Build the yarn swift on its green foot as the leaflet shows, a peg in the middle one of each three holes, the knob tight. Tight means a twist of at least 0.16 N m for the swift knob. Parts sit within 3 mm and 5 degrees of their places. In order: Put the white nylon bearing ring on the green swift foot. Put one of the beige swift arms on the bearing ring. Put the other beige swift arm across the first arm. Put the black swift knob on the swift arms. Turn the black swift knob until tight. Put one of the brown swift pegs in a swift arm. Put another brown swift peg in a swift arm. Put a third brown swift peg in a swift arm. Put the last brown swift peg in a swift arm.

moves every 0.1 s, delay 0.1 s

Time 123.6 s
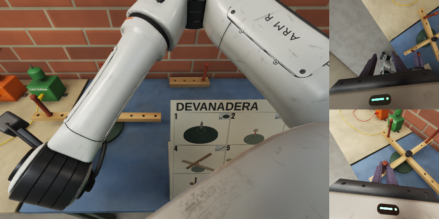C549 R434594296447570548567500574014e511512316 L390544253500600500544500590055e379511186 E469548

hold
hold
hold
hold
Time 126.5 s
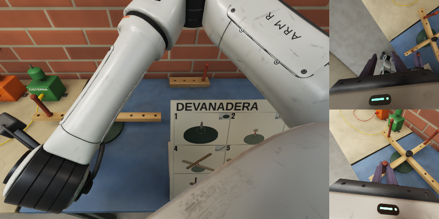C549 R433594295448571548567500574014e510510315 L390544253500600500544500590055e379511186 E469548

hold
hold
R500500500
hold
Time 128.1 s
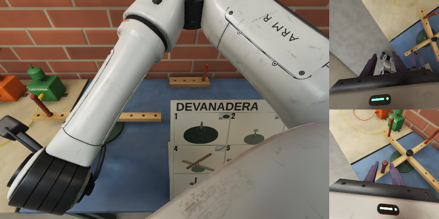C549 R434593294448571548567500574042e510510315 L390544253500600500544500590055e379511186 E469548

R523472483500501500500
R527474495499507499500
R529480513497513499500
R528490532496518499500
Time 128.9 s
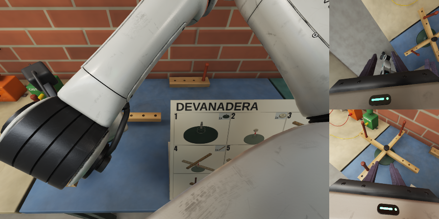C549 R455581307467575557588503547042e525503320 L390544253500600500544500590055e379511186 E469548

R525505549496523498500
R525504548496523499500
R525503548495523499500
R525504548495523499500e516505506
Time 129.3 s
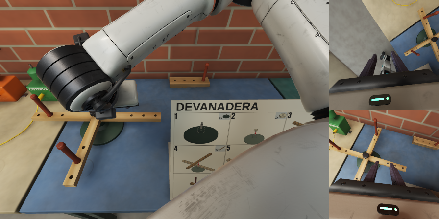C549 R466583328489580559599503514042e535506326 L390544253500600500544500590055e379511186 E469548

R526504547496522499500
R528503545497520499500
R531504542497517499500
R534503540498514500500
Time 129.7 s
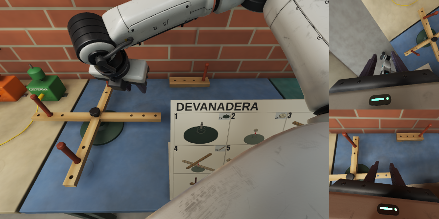C549 R478584349510584553598501480042e542509329 L390544253500600500544500590055e379511186 E469548

R538503537498511500500
R541503533499507500500
R542503531500504500500
R543503529500503500500
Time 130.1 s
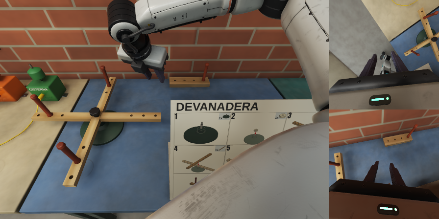C549 R496586367519586548593500463042e559513331 L390544253500600500544500590055e379511186 E469548

R544503529500503500500e535504497
R544503529500503500500
R544503529
R544503529500502500500
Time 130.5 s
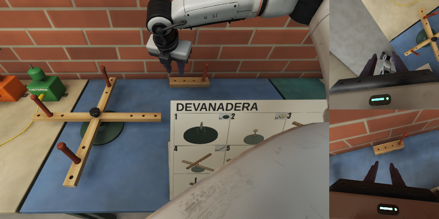C549 R513588379520586547591500460042e571516330 L390544253500600500544500590055e379511186 E469548

R544503529500503500500
R544504529500503500500
R543506529500503500500
R539509528e514506495
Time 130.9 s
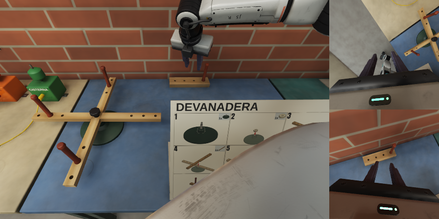C549 R534590393522587545590500456042e586521326 L390544253500600500544500590055e379511186 E469548

R533513525500502500500
R522514519
R513514513
R505508506
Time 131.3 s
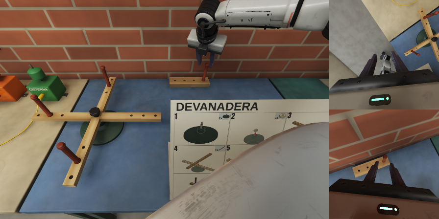C549 R546594402523587544589500454042e588523326 L390544253500600500544500590055e379511186 E469548

R501502502
hold
hold
hold
R501509504
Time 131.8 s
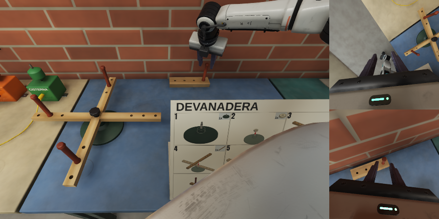C549 R547596404523587545589500454042e588524326 L390544253500600500544500590055e379511186 E469548

R503519509
R505526513500500499500
R506526514
R506524512
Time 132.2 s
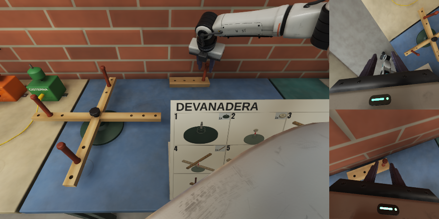C549 R549606409524586544589499454042e584527328 L390544253500600500544500590055e379511186 E469548

R505519510
R504510506
R501503502
hold
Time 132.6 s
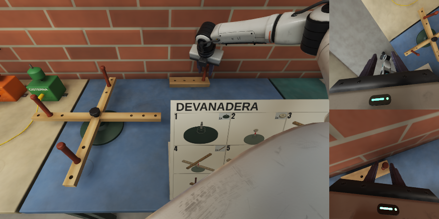C549 R551612412524586544589500454042e583530329 L390544253500600500544500590055e379511186 E469548

R500500500500500500460
R500500500500500500460
R500500500500500500460
hold
R500500500500500500469
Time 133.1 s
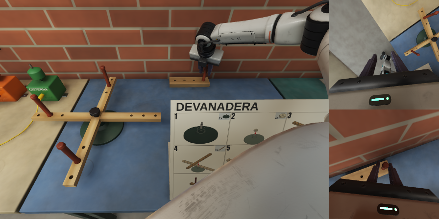C549 R551612412524586544589500454014e583530329 L390544253500600500544500590055e379511186 E469548

hold
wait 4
R500491500
R500483500
R500478499
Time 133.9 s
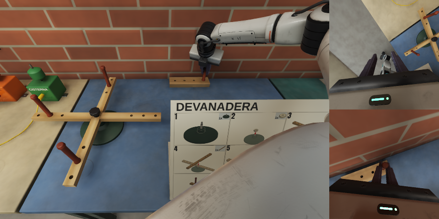C549 R551609412523586545589500454014e584529329 L390544253500600500544500590055e379511186 E469548

R499477498
R492476492
R483477484
R473482473e498486498
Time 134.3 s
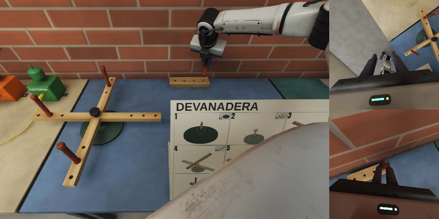C549 R548599409523586545589500454014e585525327 L390544253500600500544500590055e379511186 E469548

R466488465
R463491462
R462492461
R461492461
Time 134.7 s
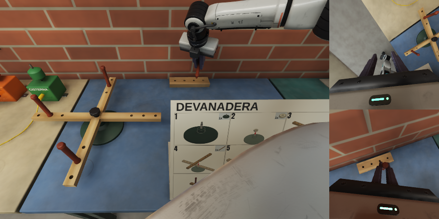C549 R534593394524586545589500454014e581520328 L390544253500600500544500590055e379511186 E469548

R461493461
R462492461
R462492461e474488504
R462492462e470486503
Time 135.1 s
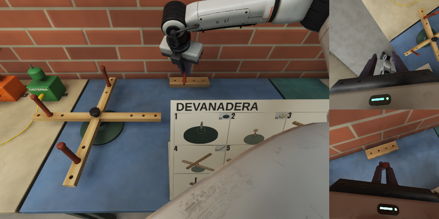C549 R517590377524586545589500454014e571516330 L390544253500600500544500590055e379511186 E469548

R462492461
R462492461
R462492461
R462492461
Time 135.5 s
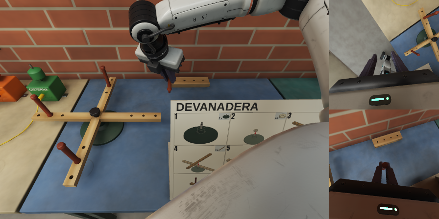C549 R501586360524586545589500454014e556512330 L390544253500600500544500590055e379511186 E469548

R462494462
R464499464e461494494
R468504468e464497493
R479511479
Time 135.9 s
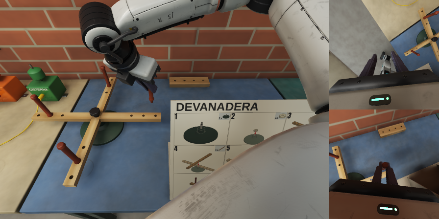C549 R485585343524586545589499454014e539509328 L390544253500600500544500590055e379511186 E469548

R490516489
R496511497
hold
R500500500
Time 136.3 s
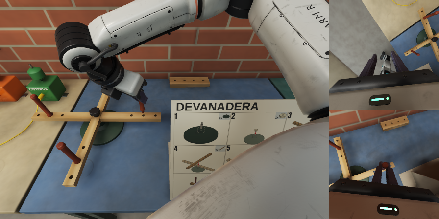C549 R480589339524586545589500454014e535511327 L390544253500600500544500590055e379511186 E469548

hold
hold
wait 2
R500506501
R501512501
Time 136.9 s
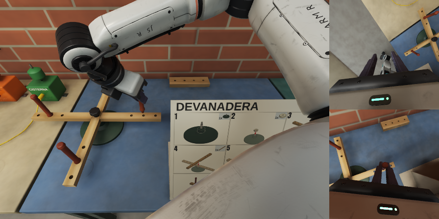C549 R481590339524586544589500454014e535512328 L390544253500600500544500590055e379511186 E469548

R500512501
R500508500
R500507500
R500508500
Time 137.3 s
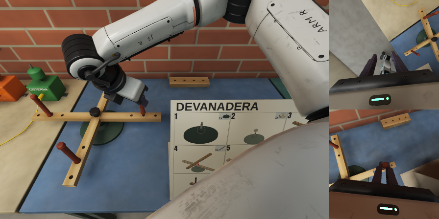C549 R481594339524586545589500454014e534513328 L390544253500600500544500590055e379511186 E469548

R500510500
R500510500
hold
hold
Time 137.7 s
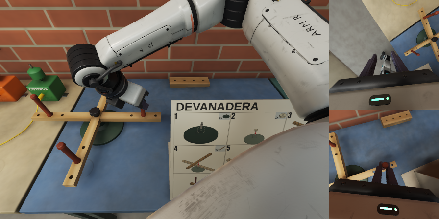C549 R481598339524586545589500454014e533516329 L390544253500600500544500590055e379511186 E469548

hold
R500500500
hold
hold
R500500500500500500529
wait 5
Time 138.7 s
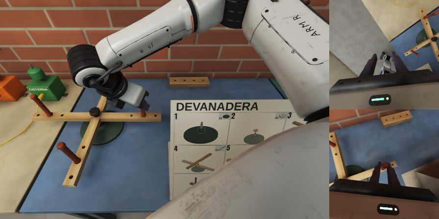C549 R481598339524586545589500454042e533516329 L390544253500600500544500590055e379511186 E469548

hold
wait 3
R498492495
R495482490
R492470485
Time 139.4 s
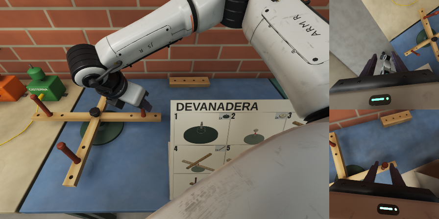C549 R480595338523586544589500454043e533514328 L390544253500600500544500590055e379511186 E469548

R491462481
R495457480e497474488
R501455480500500500500e503464484
R509456482e510463483
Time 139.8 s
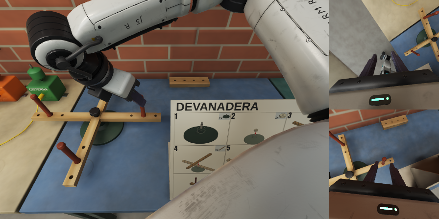C549 R477581331523586545589500454043e531507324 L390544253500600500544500590055e379511186 E469548

R514461484e515464482
R513470489e515474487
R510479492e511485493
R505490496
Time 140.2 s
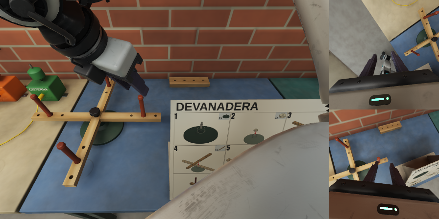C549 R482564324523586545589501454043e537492318 L390544253500600500544500590055e379511186 E469548

R501497499
hold
hold
hold
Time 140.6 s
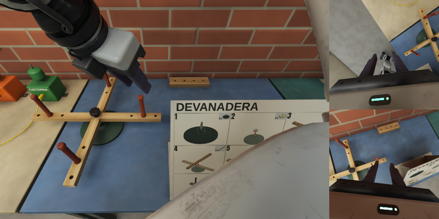C549 R483562323523586545589500454043e538491317 L390544253500600500544500590055e379511186 E469548

hold
hold
hold
hold
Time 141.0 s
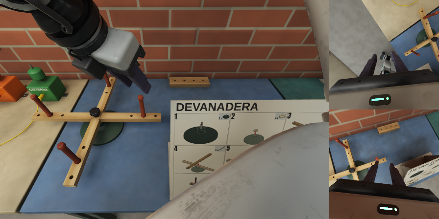C549 R483562323523586545589500454043e538491317 L390544253500600500544500590055e379511186 E469548

hold
hold
hold
hold
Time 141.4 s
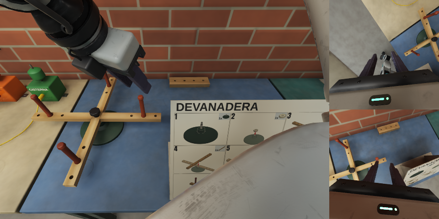C549 R483562323523586545589500454043e538491317 L390544253500600500544500590055e379511186 E469548

done
